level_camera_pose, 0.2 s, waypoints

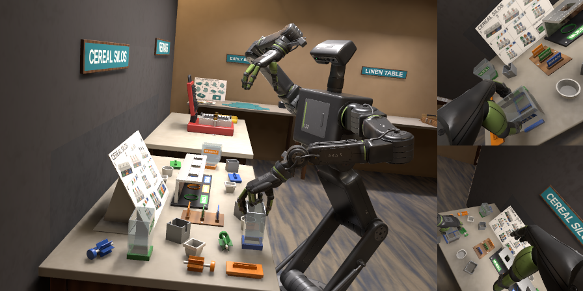R 168 98 1446, 0 100 0, -92 0 -40, 96, tips 15 -12 123, 21 106 124, 4 106 125, -13 107 122, -28 104 102. L 166 472 1189, 0 100 0, 100 0 -4, 53, tips 15 -12 124, 24 -80 125, 6 -80 125, -10 -43 56, -22 -42 51. Base. Camera 605, 2 22 97, 99 -10 0
R542525612500600500408500460096t500500500i500500500m500500500r500500500l500500500 L541618547500600500600500496053t500500500i500500500m500500500r500500500l500500500 B500500500

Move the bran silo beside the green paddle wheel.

L541618548500600500600500496038t501482497i499509499m500509498l501501501
